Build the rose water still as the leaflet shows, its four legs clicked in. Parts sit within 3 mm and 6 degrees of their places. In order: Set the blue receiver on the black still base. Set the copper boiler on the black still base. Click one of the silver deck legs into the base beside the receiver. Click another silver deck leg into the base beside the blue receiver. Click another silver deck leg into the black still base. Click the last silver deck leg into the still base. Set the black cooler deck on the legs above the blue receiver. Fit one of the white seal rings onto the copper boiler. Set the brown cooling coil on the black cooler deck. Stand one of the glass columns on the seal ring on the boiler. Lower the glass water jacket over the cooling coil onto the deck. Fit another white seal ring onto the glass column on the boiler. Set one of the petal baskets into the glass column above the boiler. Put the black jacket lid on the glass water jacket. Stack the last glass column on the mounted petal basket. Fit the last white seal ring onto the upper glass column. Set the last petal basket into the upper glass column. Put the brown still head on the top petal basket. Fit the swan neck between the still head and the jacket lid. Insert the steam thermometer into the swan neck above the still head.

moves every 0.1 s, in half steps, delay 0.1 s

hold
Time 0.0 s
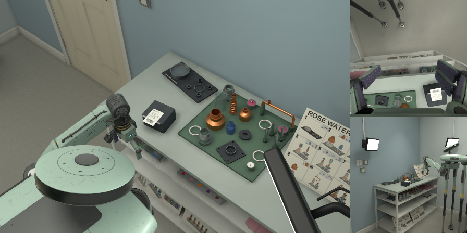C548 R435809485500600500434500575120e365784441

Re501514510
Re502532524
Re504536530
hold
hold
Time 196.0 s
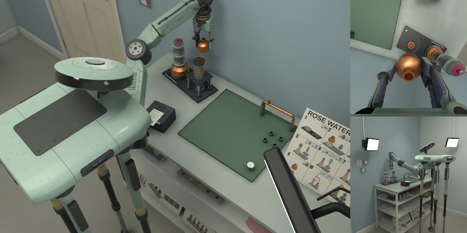C548 R516792625501600499410501544057e445766580

R418466561
R414476562
R421502555e476498498
R435532546
R456548533
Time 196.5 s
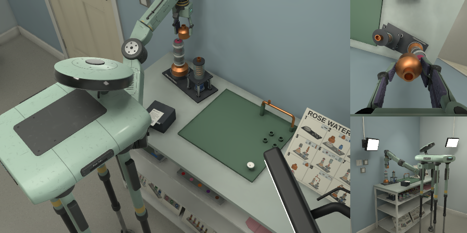C548 R491786642500600499410501544057e439765580

R481548515
R496532502
R500512498
hold
hold
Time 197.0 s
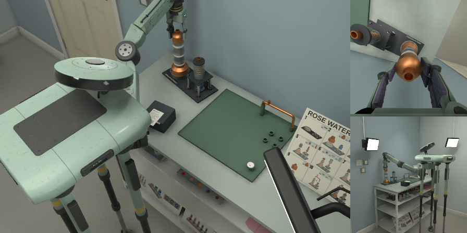C548 R487795645500600500410500544057e434769581

hold
R500500500
R500502502
R500506502
R500510502
R500510500
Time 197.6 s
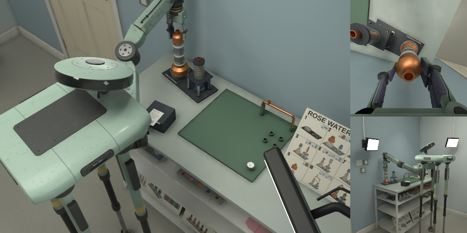C548 R487797646500600500410500544057e434770582

R500510500
R500510500
R498510500
R500510500
R500510500
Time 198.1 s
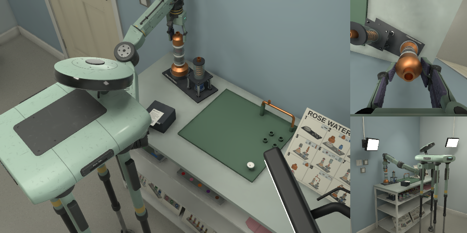C548 R487799646500600500410500544057e432771582

R500508500
R500498500
hold
hold
hold
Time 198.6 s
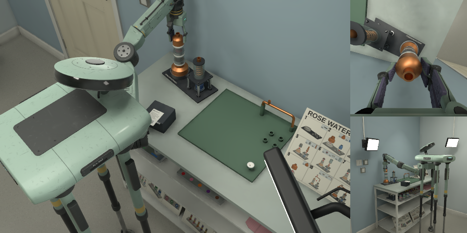C548 R487800646500600500410500544057e432772583

hold
hold
R500500500500500500515
hold
hold
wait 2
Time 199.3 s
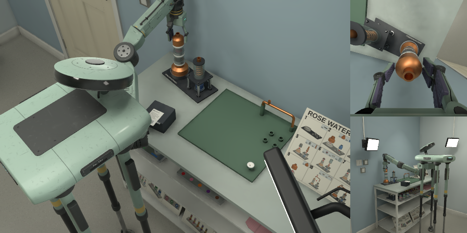C548 R487800646500600500410500544071e432772583

hold
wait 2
R500478500
R500452500
R500424498
R506416494502500500500e552450475
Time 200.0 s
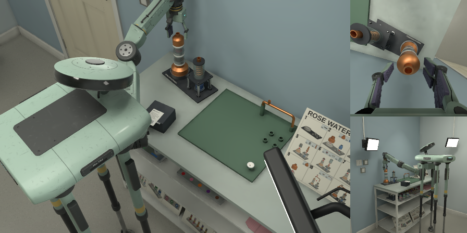C548 R487791646500600499410500544072e437768581

R532440470504508500500e527454476
R560476444504518502500e497476486
R576510431506526502500e482494499
R580526429506530500500e482500501
R577532427506534500500e490504503
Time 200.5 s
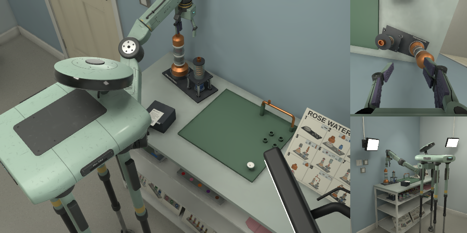C548 R502785632500600504419497558072e438762578

R578532429506536500500e500506504
R572530435506536500500e508506503
R570528437506538500500e514506503
R566526440506536500500e518508505
R566524440506536500500e522508505
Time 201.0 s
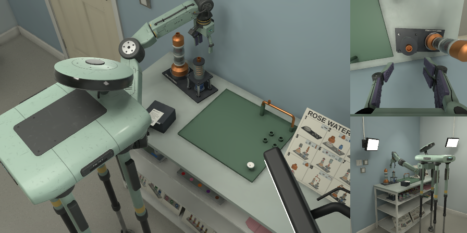C548 R520792616501599510440493580072e440762578

R562524442508538501500e526508504
R561524446508536501500e528508502
R562524444506538500500e530508502
R559524446506536500500e530508500
R559524446506536500500e534508500
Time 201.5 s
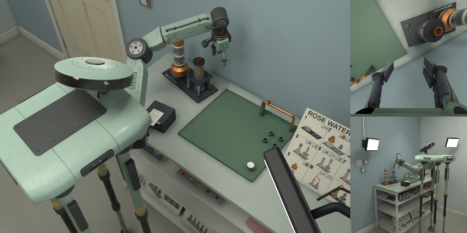C548 R539800599505598517475485596072e449765579

R559522448508536499500e540522505
R561522446508538499500e547534509
R560524444508536501500
R562524444508536501500
R562524444506536500500
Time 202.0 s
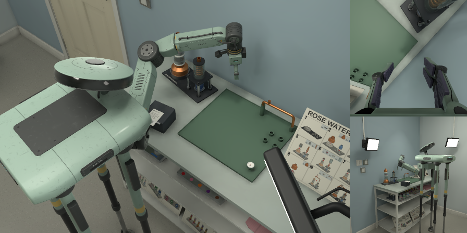C548 R555806584511597521508478597072e462771579

R564526442506536500500e547510489
R566526440508538499500e551506485
R568526437508536499500e555510482
R570528435508536499500e559514480
R576530431508536499500e566516474
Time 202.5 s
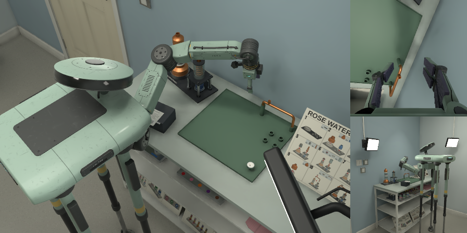C548 R571812569517596523537472588072e473773576

R578530429506534500500e570516467
R576528431506530500500e568516464
R570526435506526500500e562514462
R555522448504518500500
R538514463502510500500
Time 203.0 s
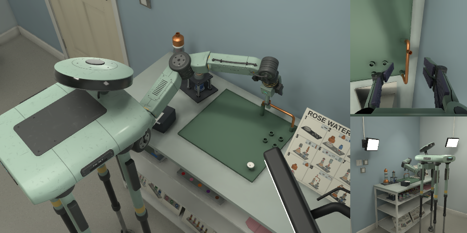C548 R592821550523595523562468572072e494778565

R521508483
R508502495500502498500
hold
hold
R502516504500500498460
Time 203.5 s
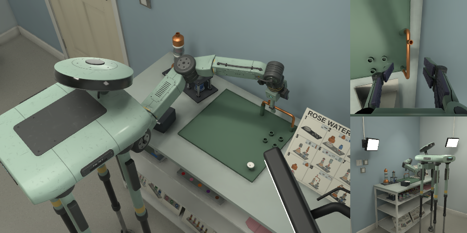C548 R595822548524594523563467570072e496779563

R506532506500500498460
R511548511500500500460
R513552511500500500461e506522504
R513548511e504518504
R509532507
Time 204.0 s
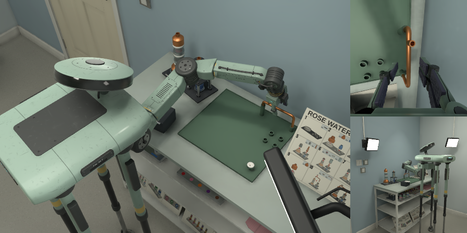C548 R598833550524594522563467570043e497784565

R504518504
hold
hold
hold
R500498500500500500472
hold
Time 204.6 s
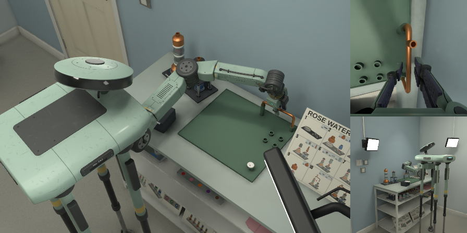C548 R598835550524594522563467570028e498786565

R500500500
hold
hold
hold
hold
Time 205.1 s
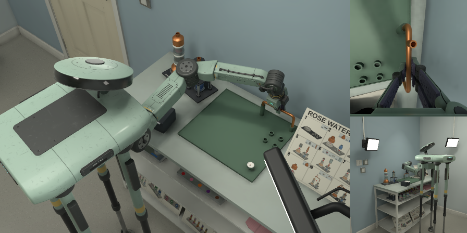C548 R598835551524594522563467570011e498786565

hold
R500490500
R500474500
R498448502
R496424502
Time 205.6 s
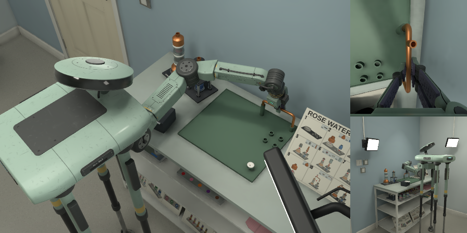C548 R598831551524594522563467570010e498783564

R483416513e482460497
R456424533500502500500e457456517
R433438552e434466536
R422454563500504502500e425478545
R418464565500504502500e421486545
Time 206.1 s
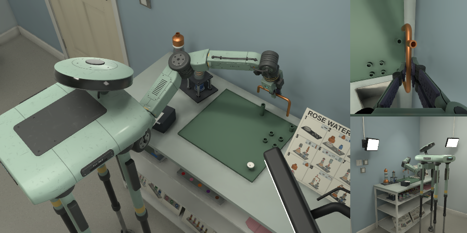C548 R589813557525594522564466570010e489775568

R418466565500504502500e418488539
R418468565500504502500e418490533
R416466568500504502500e418494531
R416466566500504502500e419494525
R416468568500504502500e419496521
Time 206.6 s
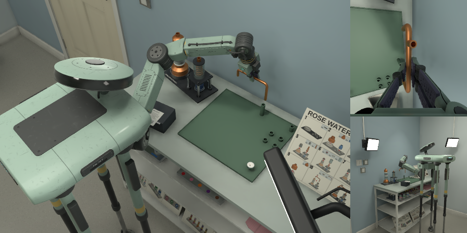C548 R565803577525594522567467566010e462772579

R416468568500506502500e421498517
R418466565500506502500e427500513
R416466568500504502500e426500509
R416466568500504502500e428500505
R418466565502506502500e434502502
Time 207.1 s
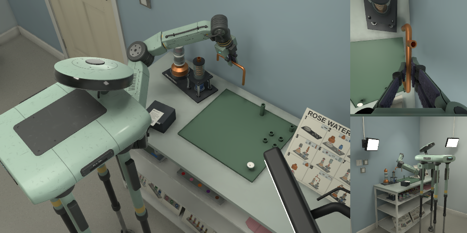C548 R542794595526594521570467563010e442771583

R418466565e438502500
R416466568500504502500e442500496
R416466566500504500500e448500495
R416466566500504500500e451498493
R418466565502504502500e459496493
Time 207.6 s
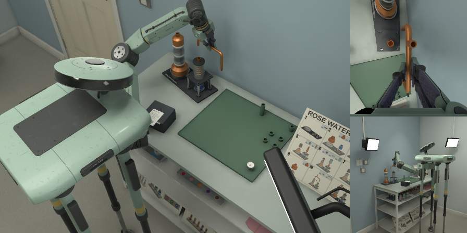C548 R520784613527594520573467559010e426772582

R422470563e465496492
R426474561500502502500e471496492
R441488548500502500500e476502496
R462510529e478510499
R485520513
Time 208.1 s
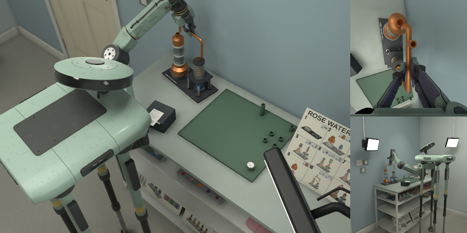C548 R502778627526594519575467557010e420772581

R496512504
hold
hold
hold
R500500500500502500500
R500502500
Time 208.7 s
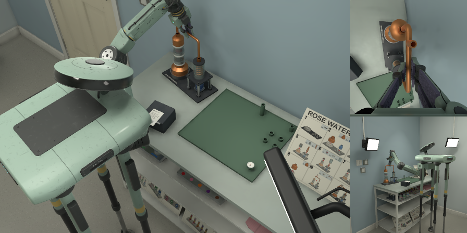C548 R500781629526594520575467557010e417774581

R500506498500502500500
R500508498
R500510500
R500510500
R500512500
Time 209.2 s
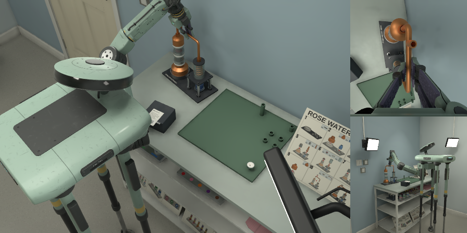C548 R500783629527594520576467556010e417775581

R500510500
R500510500
R500510500
R500508500
R500500500
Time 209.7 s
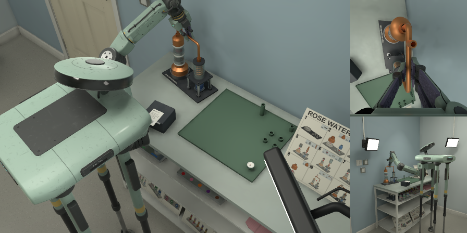C548 R500786629527594519576467556010e416777582

hold
hold
hold
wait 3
R498500498
hold
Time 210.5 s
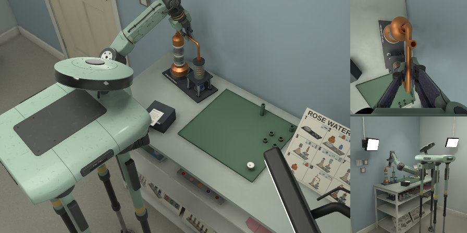C548 R500786629527594520576467556010e416777582

hold
R498500500500500502538
hold
hold
hold
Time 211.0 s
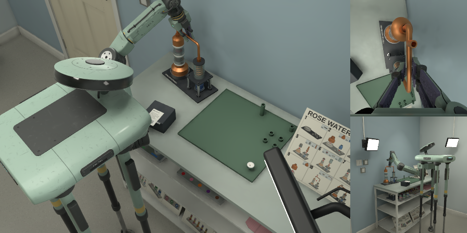C548 R499786628526594520576467556018e416777582

hold
hold
hold
hold
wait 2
R500484500
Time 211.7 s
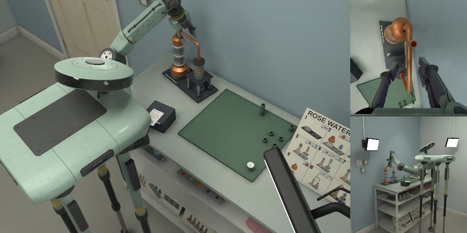C548 R499786628526595520576467556049e416777582

R500466498
R501456492
R503458482500498498500
R503476452498494498500e491482491
R505500420496490500500e475492490
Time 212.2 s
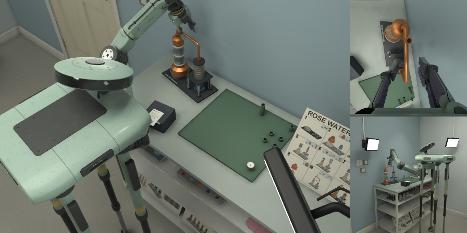C548 R500777627527594520575467557049e418772581

R505518399496484498500e467502492
R507530395494482498500e465508492
R507538395492480499500e474506494
R507540393490478499500e480502493
R509538395490478499500e486498493
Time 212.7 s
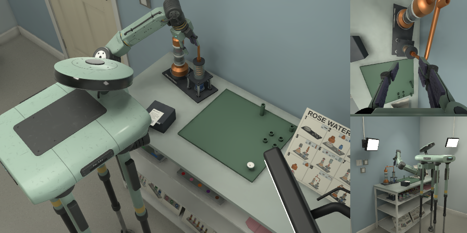C548 R501783599525595520565469570049e409772578

R513538393490476499500e491490493
R517538395490476497500e502486494
R519540395490474497500e510480493
R523540396488472499500e520474495
R529540396488472499500e538484506
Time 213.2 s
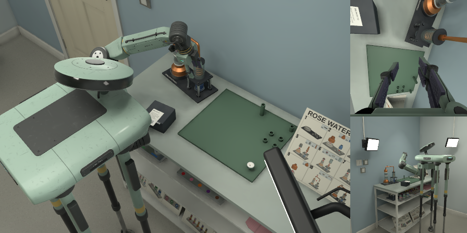C548 R505792573523596519548472583049e409769576

R533540398488472497500e555494514
R538540399490472497500e569498520
R542540401490472497500e592512528
R544540405490472497500e604516523
R548538409488472497500e609514515
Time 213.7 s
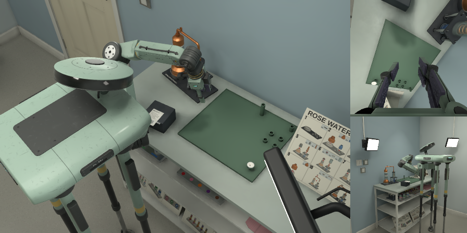C548 R514803546520597516523480595049e426767580

R552538406488472497500e619514506
R556538410490474497500e618510496
R559538414492474497500e615510486
R563538414492474497500e617510476
R567538415490474497500e616522472
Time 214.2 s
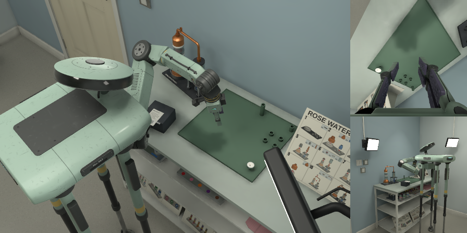C548 R530815519519597512495488599049e464770578

R567538419490476497500e612530467
R567540421492478497500
R567548421492480497500
R563554428494480496500
R556564438494482496500
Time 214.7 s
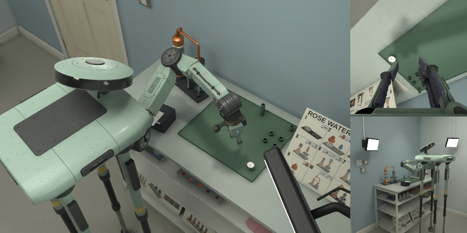C548 R546825499518598509476495597049e486774569

R545568451494486496500e552522467
R528564470496490496500
R515550485498494498500
R504528496498498498500
hold
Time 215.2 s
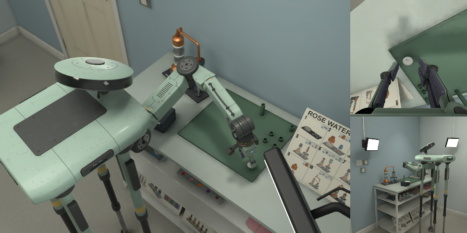C548 R556842487518598508464499593049e500780561

R500500502
hold
hold
hold
R502510502
R504522502
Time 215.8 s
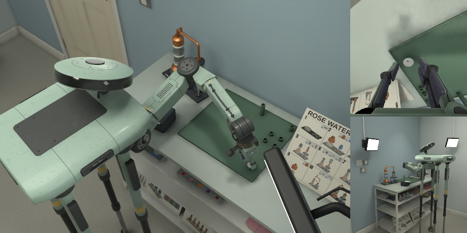C548 R556843487519598507464500593049e500781561

R506534502
R508538501
R506532502e504510500
R504522502
hold
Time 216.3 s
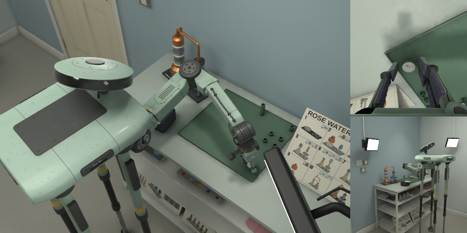C548 R558851488519598507464500593049e501784561

hold
R500500500
hold
R500500500500500500474
hold
hold
